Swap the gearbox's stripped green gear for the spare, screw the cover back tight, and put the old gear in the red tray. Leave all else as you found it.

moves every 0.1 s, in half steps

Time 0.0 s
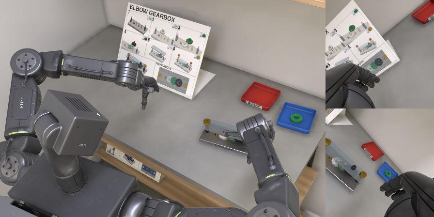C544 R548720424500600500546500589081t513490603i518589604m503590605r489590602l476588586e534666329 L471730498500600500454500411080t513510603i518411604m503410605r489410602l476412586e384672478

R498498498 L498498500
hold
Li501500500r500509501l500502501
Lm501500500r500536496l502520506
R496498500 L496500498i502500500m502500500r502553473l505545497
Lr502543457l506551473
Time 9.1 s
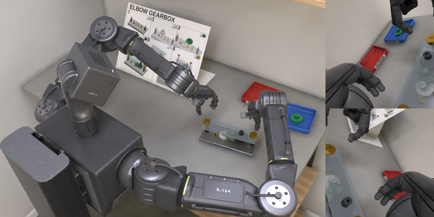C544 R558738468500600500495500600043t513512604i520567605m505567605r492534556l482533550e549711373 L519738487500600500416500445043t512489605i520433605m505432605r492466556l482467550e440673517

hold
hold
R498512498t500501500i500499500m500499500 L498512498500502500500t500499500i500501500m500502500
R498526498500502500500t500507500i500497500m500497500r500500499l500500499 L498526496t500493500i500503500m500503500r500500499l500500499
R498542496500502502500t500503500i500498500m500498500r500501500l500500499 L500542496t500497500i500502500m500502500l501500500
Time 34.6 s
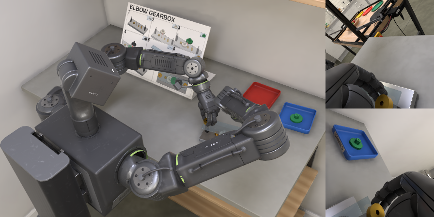C544 R558752467500600500600500499019t513523604i520554605m505554605r491534553l483533547e545678397 L520752487500600500451500587019t513476604i520444605m505444605r492466552l483467547e439705527

R496496500500394500500t502518494i498490497r500500498l500500498e517548399 L498498498502394500500t501486496i499506498r500500498l500500498
R496496500502384500500t501520493m500493497r500500498e520586385 L498498498500386498500t501485495i499507498m499507497r500500498
R498498498502384500500t501521493i498487496m500491496r500500498l500501498e511588391 L498498498498386498500t501482494i499508498m499508497r499500498l500499498
R498496498502384500500r500500498e502574412 L496498500498386498500t501481493e507434478
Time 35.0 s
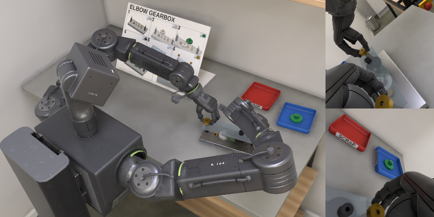C544 R558752467499600499578501562018t513524604i520555606m505555605r492534550l482533545e548688379 L520752487499600501407499537018t513476604i520445605m505445604r492467549l482467545e434689528

R498498498502384500500r500501498 L496498500498384498500r500499499
R498498498502380500500l500501499 L498498500500378498500t502482494r500499499l500499499
R498498498504376500500 L500498500500374498500
R498496500504374500500 L500498500500372498500e573476433
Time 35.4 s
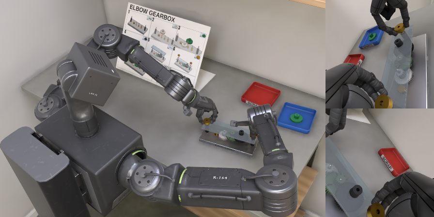C544 R558752466500600498515502599018t513525604i520555606m505555605r492534548l482535543e547696371 L520752487499600499406499465018t512475604i520445605m505445605r492466548l482466543e440684522

R498496500504374502500t501519493m500490496r500501499 L500498502502372500500e578460411
R498496500504374502500 L498498502502374502500r500499499l500499499e578470405
R496498500504372502500 L498498502504374502500e576464387
R496498500502372502500e513508601 L496500502502372502500e569454364
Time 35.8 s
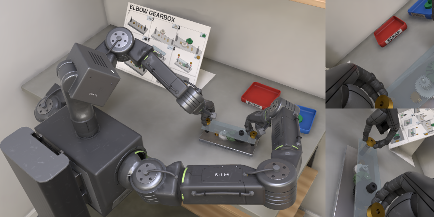C544 R558752466501600499441501581018t513525604i520555606m505556605r492535548l482535543e550699380 L520752487500600499459499409018t512476604i520446605m505446604r492465547l482465543e453678507

R496496500502390502500t501511497i499492498m500494498 L496498500502390502500t501489497i499504499m500504499e557458367
R496496500500430502500t500501500i500499500m500499500 L496496500502428500500t500499500i500500501m500500501e534478408
R494496502500476500500t501499500i500501500m500501500e500494528 L496498500502474500500t500501500i500499500m500499500l500501501
R494498500498520500500t501499500i500502500m500501500 L494498500500518502500i500498500m500498500e495502512
